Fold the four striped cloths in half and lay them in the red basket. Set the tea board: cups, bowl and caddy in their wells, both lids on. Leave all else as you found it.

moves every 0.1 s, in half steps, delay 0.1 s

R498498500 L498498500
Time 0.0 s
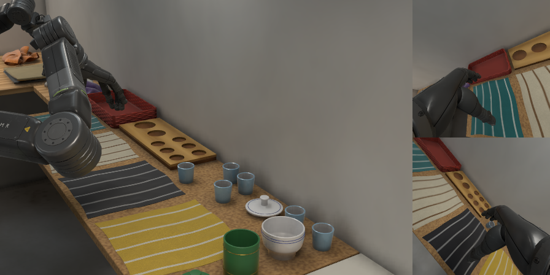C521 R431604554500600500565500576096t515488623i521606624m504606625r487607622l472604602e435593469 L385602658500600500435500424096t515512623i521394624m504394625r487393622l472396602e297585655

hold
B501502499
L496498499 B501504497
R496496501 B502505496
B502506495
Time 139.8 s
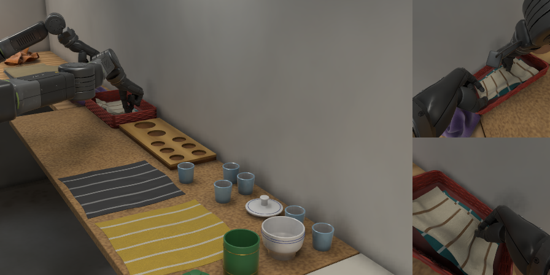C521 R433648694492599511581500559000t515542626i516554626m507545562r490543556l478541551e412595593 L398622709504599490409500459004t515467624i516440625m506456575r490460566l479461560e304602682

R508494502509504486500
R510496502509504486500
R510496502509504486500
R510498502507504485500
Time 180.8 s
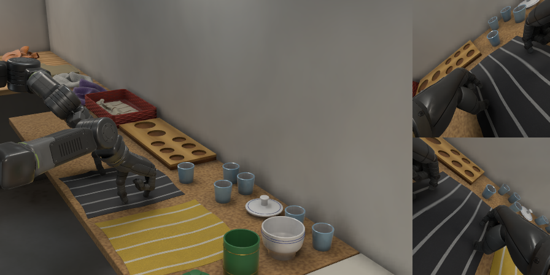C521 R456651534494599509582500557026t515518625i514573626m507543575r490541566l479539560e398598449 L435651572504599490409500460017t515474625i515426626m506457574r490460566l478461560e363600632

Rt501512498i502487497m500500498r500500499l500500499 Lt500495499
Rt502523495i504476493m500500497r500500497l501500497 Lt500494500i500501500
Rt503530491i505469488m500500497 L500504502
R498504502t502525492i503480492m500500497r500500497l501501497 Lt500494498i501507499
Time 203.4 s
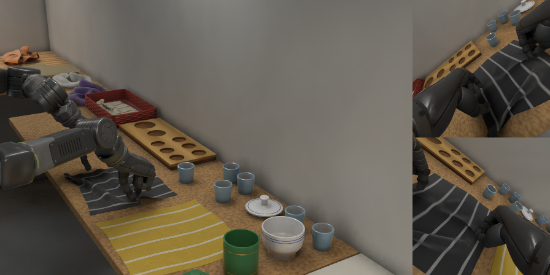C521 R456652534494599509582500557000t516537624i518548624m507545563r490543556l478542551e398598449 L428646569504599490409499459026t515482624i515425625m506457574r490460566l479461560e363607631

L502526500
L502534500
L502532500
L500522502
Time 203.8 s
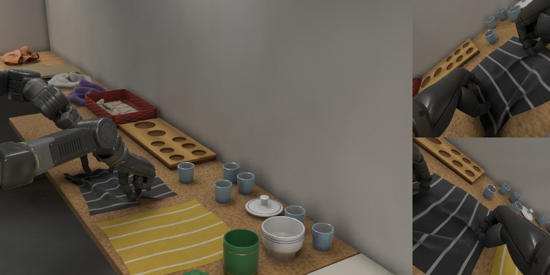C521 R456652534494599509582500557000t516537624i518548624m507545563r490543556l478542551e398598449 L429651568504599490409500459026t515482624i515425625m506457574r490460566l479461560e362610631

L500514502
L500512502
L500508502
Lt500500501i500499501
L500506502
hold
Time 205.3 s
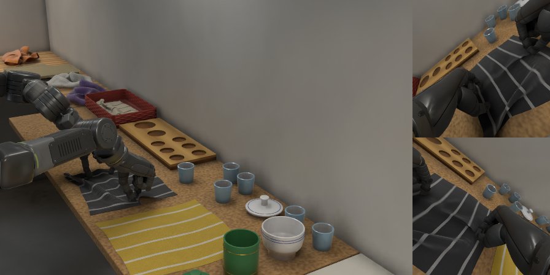C521 R456652534494599509582500557000t516537624i518548624m507545563r490543556l478542551e398598449 L428651568503599490409499459026t515482625i515425626m506457574r490460566l479461560e362610631

Li500497501
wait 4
L500506502500500500500
hold
hold
Lt500501500
L500508502
hold
L500508502500500500500i499497500
hold
hold
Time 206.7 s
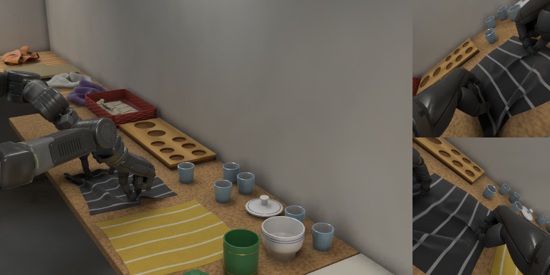C521 R456652534494599509582500557000t516537624i518548624m507545563r490543556l478542551e398598449 L428651568504599490409500459026t515482624i515424625m506457574r490460566l479461560e362610631

Lt500501500
L500506502i500496500
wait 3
L502506502500500502500
hold
Lt501502500
L500506502
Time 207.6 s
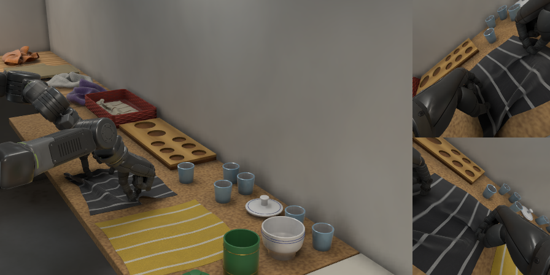C521 R456652534494599509582500557000t516537624i518548624m507545563r490543556l478542551e398598449 L428651568504599490409499459027t515482624i515425625m506457574r490460566l479461560e362610631

Li500497500
Lt500496500i500503500
Li500504500
hold
Lt500495500i500504500
hold
Li500505500
Lt500499500
hold
Li500506500
hold
Li500506500
Lt501493499i501508499
Lt501484497i502516496m500500497r500500497l500500498
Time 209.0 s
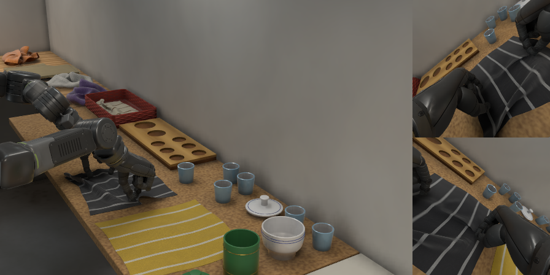C521 R456652534494599509582500557000t516537624i518548624m507545563r490543556l478542551e398598449 L429651568504599490409500459025t515482625i515427626m506457574r490460566l479461560e362610631

Lt502476494i503525493
L496506501t501480495i503524493m500500497r500500497l501500497
Lt501487496i502515495m500500497r500500497l501499497
L500500502t501490497i502509497m500500497r500500497
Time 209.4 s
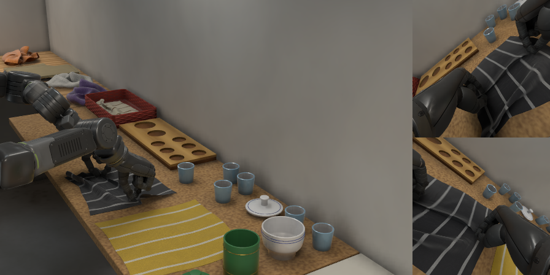C521 R456652534494599509582500557000t516537624i518548624m507545563r490543556l478542551e398598449 L428652569504599490409499459000t516462621i517446621m506457570r490460562l479461556e362610631

L500504502i502510497m500500497r500500497l500500498
Lt501489497i502511496m500500497r500500497l500500498
L500506500t501488496i502512495m500500497l500500498
Lt501487496i502513495m500500497r500499498l500499498
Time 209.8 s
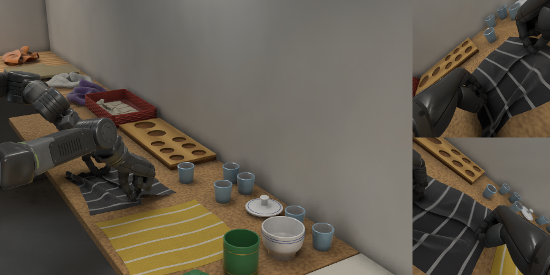C521 R456652534494599509582500557000t516537624i518548624m507545563r490543556l478542551e398598449 L429652569504599490409499459000t517461621i518446622m506457566r491460559l479460554e362610631

Lm500500497l500499498
Li501514494m500499498r499499498
Lt500486495i500515494r499499499l500499499
Li501515494m500499499l500499499
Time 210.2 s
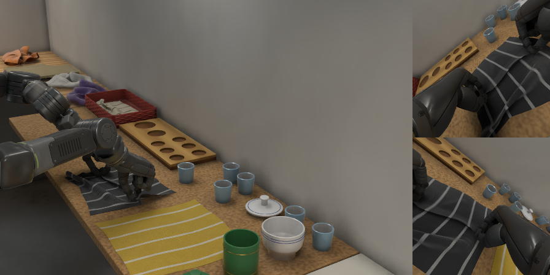C521 R456652534494599509582500557000t516537624i518548624m507545563r490543556l478542551e398598449 L429652568504599490409499459000t516461622i517446623m506456563r490459557l478459552e362610631

Lt501485495r500498499
L497508503i503516493
Lt500484494
hold
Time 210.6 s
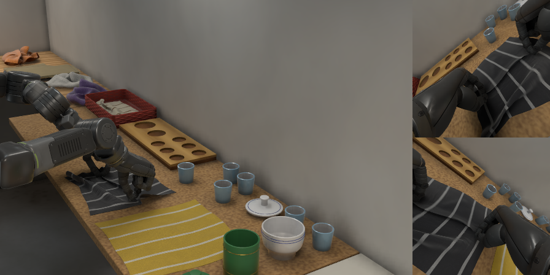C521 R456652534494599509582500557000t516537624i518548624m507545563r490543556l478542551e398598449 L429652569504599490409499459000t518461622i520447624m506455563r490457556l478458551e362610631

R500504498 L500506502
R500498498 L500500502
R500490498498502500500 L500492502
R500480500 L502480502500498498500
R498470502i504479488 L501470504
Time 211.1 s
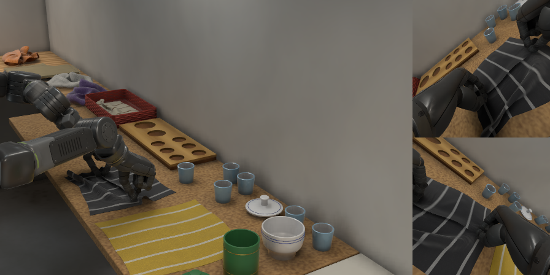C521 R456650533494599508583501556000t512541623i518546623m507545563r490543556l478542551e397598449 L429651569503599490409499459000t518461622i521447624m506455563r490457556l478458551e362610631

R496464501t506524489 L501462504t500483494i499516493e504476499
R496464499 L501462504e506462501
R496466499t507524489 L503464505t500483493i499517492e507450504
R496474499 L503474505t500482493i499518492e506458501
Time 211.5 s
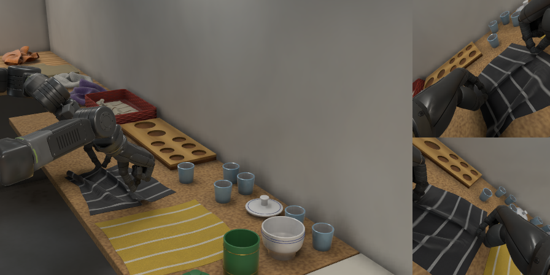C521 R455644533494599508583500556000t511541623i518547624m507545563r490543556l478542551e397597449 L430644569504599490409500458000t518461623i521447624m506455563r490457556l478458551e363603632

R498486500
hold
Lt502480492i503519491
Rt506517493i503485493m500501498r500501498l500501498 L498498502
Rt505508497i502494497m500501497
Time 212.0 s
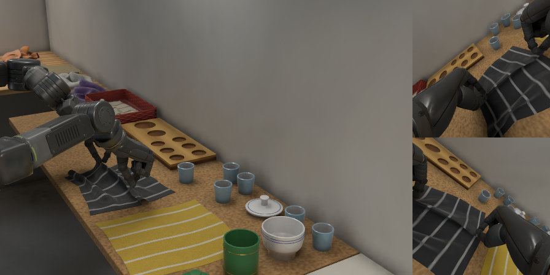C521 R455642533494599508583500556000t510541623i517547624m507545562r490543555l478542551e397597449 L430642570504599490409500458000t515462623i517447624m506455563r490457556l478458551e363600632

Rt504499500i501502501r500501498
Rt503499500i501502501m500499502r500500501l501499501
Rm500499505r500499504l501499503
Rm500499506r500498505l501498504
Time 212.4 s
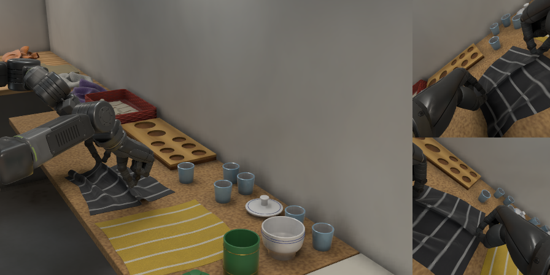C521 R455642533494599508583500556000t513539623i519550625m507545561r490543555l478542550e397597449 L430642570504599490409500458000t515462623i517447624m506455563r490457556l478458551e363600632

Rt502506498i501494498m500499505l501499504
Rt503517493i503484492m500499502l500499502
Rt504524488i504476486m500500499r500500499l500500499
R498496502t504519491i505482490m500500497 Lt503481493i504518492
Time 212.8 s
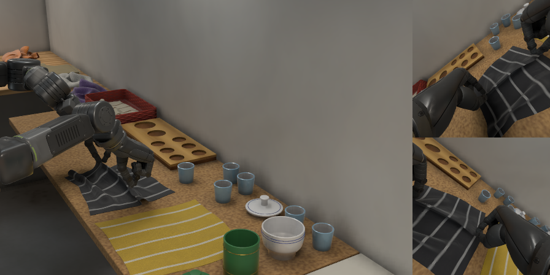C521 R455642533494599508583500556000t511540622i517548624m507544567r490542559l478540554e397597449 L430642570504599490409500458000t515462623i517447624m506455563r490457556l478458551e363600632

Rt504508496i503494496m499500500r499500500l501500500 L500494500t502482493i503517492
R498494502t504490501i500513502m499499505r500498503l501498503 L502488502t502483494i503516493
R500494502t503478503i500522503m500499508r500499507l500499506 L503480503e503482497
R500492502t501478503i499524503m500500507 L505474503t501484494e503472497
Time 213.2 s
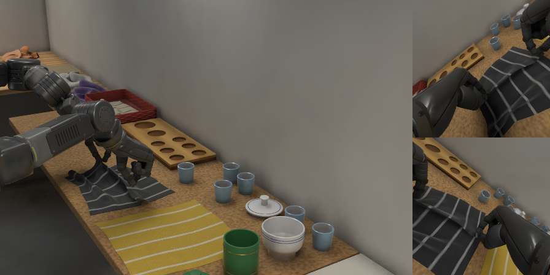C521 R455642533494599508583500556000t513538621i519554624m506543569r490540560l479539555e397597449 L430641570504599490409500458000t516461624i520448625m506455563r490457556l478458551e363599632

R500492502t500486501i498516501r500500504 L507470504e503466497
Rt501496500i498506500r500500502l501500502 L507472504i499514494e503466497
R498494502m500500501 L505472505e502466498
R500492502i499499499 L505472503500502500500e500468498
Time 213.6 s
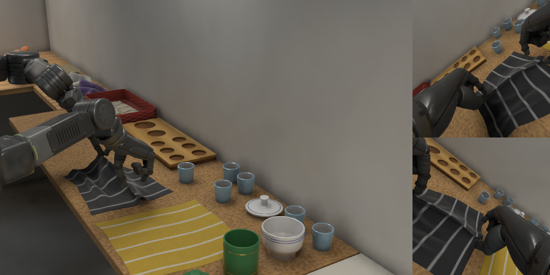C521 R456641534494599508583500556024t514520624i516574626m506543574r490540566l479539560e397597449 L432635571504599490409500458000t513461624i518449624m506455563r490457556l478458551e364592632

R500492502 L505476503t504484494e501470496
Rt500501501 L503482503e501474494
R498496502t501501501 Le501484496
hold
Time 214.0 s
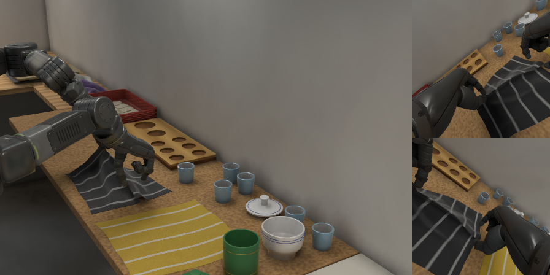C521 R456640534494599508583501556023t514520624i516573625m506543574r490540566l479539560e398597449 L433632571504599490409500459000t512461624i518449624m506455563r490457556l478458551e364587632

Rt501502500i499499500 L498498502
hold
Rt500501500
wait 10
L498496502
hold
hold
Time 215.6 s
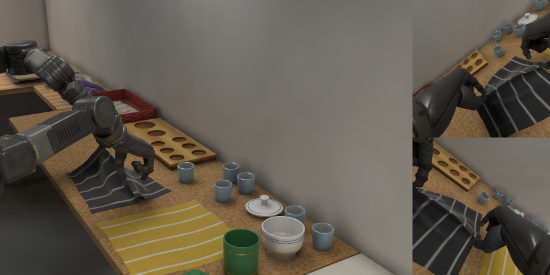C521 R456640534494599508583500556021t515522624i515572625m506543574r490540566l479539560e398597449 L433632571504599490409500459000t512461624i518449624m506455563r490457556l478458551e364587632

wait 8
R499504506500500498500
R497512512
R496522516502498498500
R498530518502498498500
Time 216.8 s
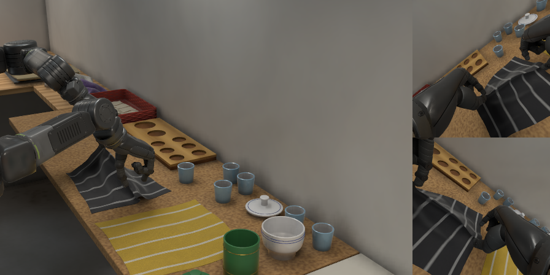C521 R456643536495599509583499556021t515522624i515572625m506543574r490540566l479539560e399597449 L433632571504599490409500459000t512461624i518449624m506455563r490457556l478458551e364587632

R499534514
R500536510500500498500
R499530504
R500522502
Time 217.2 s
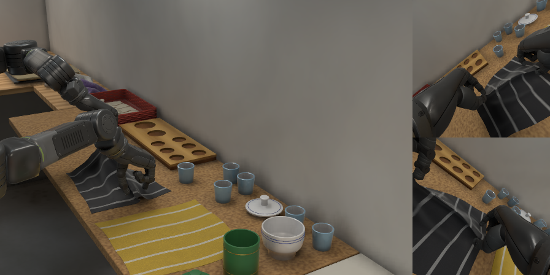C521 R456649537495599510582498557021t515522624i515572625m506543574r490540566l479539560e400596450 L433632571504599490409500459000t512461624i518449624m506455563r490457556l478458551e364587632

R500512502
hold
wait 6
Rt500505500i500495500
R498500502
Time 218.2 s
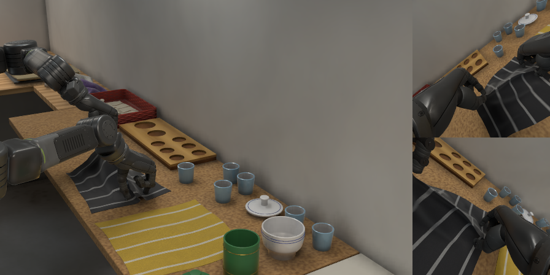C521 R456651538496599510582498557019t515523625i515571626m506543574r490540566l479539560e401596450 L433632571504599490409500459000t512461624i518449624m506455563r490457556l478458551e364587632

Rt500505500i500494500
R500502502t500505500i500494500
Rt500505500i500494500
Rt500504500i500494500
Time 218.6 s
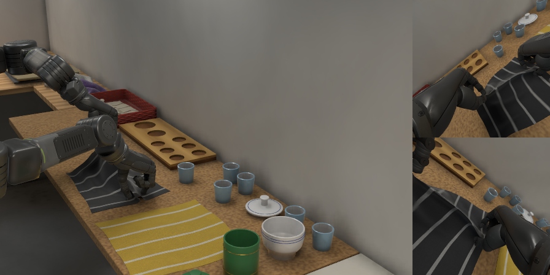C521 R456651538495599510582498557013t515526625i515563626m506543574r490540566l479539560e401596450 L433632571504599490409500459000t512461624i518449624m506455563r490457556l478458551e364587632

Rt501502499i501494500
R502500502i501494500
Ri501494500
R502500502500502498500t500502500i500494500
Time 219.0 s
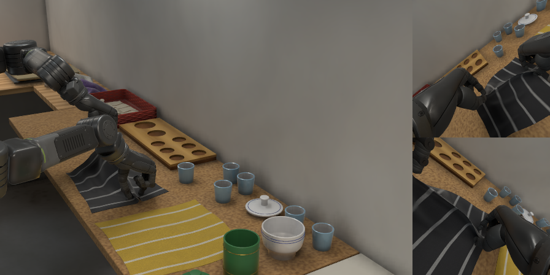C521 R456651538495599509582499557009t515526625i516557626m506543574r490540566l479539560e401596450 L433632571504599490409500459000t512461624i518449624m506455563r490457556l478458551e364587632

Ri501494499
Ri501493498
R500500500500500500500t500505499i500497499
Rt501510498i501493498m500500498r500500499l500500499
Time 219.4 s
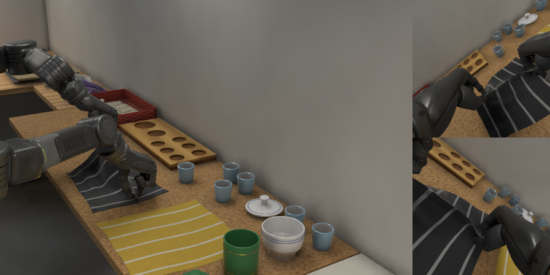C521 R456651538496599510583498556005t515526625i517549625m506543574r490540566l479539560e401596450 L433632571504599490409500459000t512461624i518449624m506455563r490457556l478458551e364587632

Rt501516496i502489496m500500497r500500497l500500497
Rt501516495i502486494m500500497
R498498502t501516496i503486494m500500497r500500497l501500497
Rm500500497r500500497l501501497
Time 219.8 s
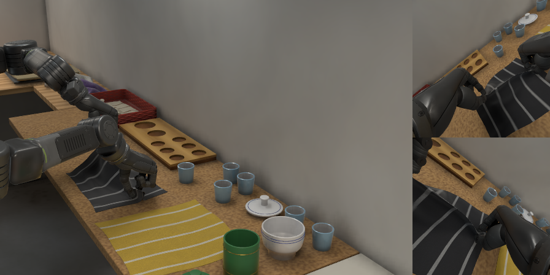C521 R457651538496599510583498556000t516533624i520546624m506543571r490540563l479539557e401596450 L433632571504599490409500459000t512461624i518449624m506455563r490457556l478458551e364587632

Ri500486493m500500497r500500497
Rt502516495i503485493m500500497r500500497l500500498
Rm500500497r500500497l500500498
Rm500500497l500500498
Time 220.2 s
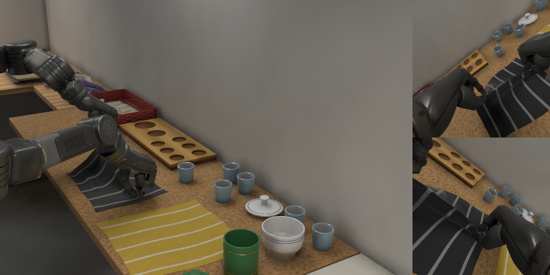C521 R457651538496599510583498556000t515534624i518547624m506544567r490540559l479540554e401596450 L433632571504599490409500459000t512461624i518449624m506455563r490457556l478458551e364587632

Rm500500497r500501498l500501498
hold
Rm500501498r500501499l500501499
Rr499501499l500501499
Rm500501499
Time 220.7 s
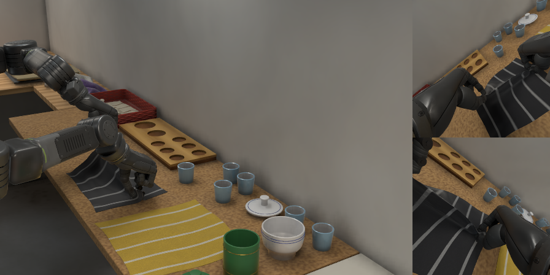C521 R457651538496599510583498556000t515534624i517547624m506545563r490542556l478542551e401596450 L433632571504599490409500459000t512461624i518449624m506455563r490457556l478458551e364587632

Rr500501499
Rr500501499
hold
Rr500501499
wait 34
R496488499
R497476495500500502500
R495462493 L498496500
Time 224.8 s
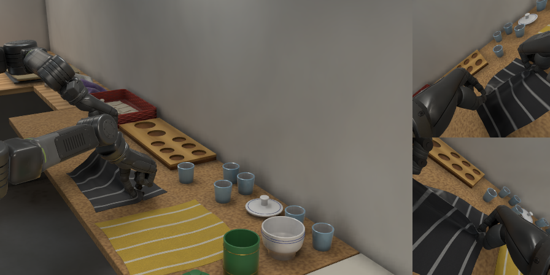C521 R456649537495599510583499556000t515534624i517547624m506545563r490543556l478542551e401596450 L433632571504599490409500459000t512461624i518449624m506455563r490457556l478458551e364587632

R496452491498498502500 L498494502
R494444490 L500492502
R494442490e493506496 L500490502e501482496
R496442491e492508498 L500486502e499472496
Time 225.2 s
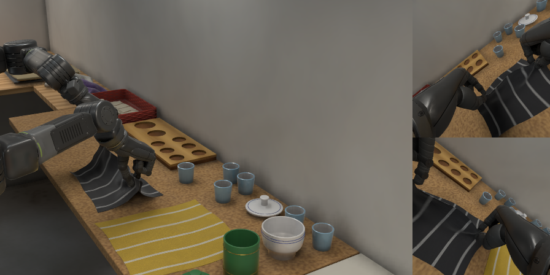C521 R456639535495599509583500556000t515534624i517547624m506545563r490543556l478542551e399596449 L433631571504599490409500459000t512461624i518449624m506455563r490457556l478458551e364586632

R495444493e498506500 L499480504e498470498
R497444497e506502501 L500472508e498474498
R495442505 L499464512e494462501
R494442517 L496452518e488450506
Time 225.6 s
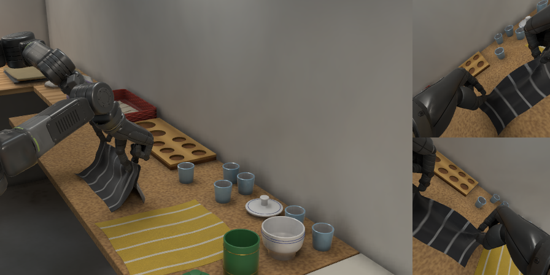C521 R455629535495599509582499557000t515534624i517547624m506545563r490543556l478542551e399597450 L434626572504599490409500459000t512461624i518449624m506455563r490457556l478458551e363580633

R490448524 L490446524e484438509
R491456531 L489450528e478442516
R491462533 L489460532e479460520
R490468537 L490468537500500498500e482480525
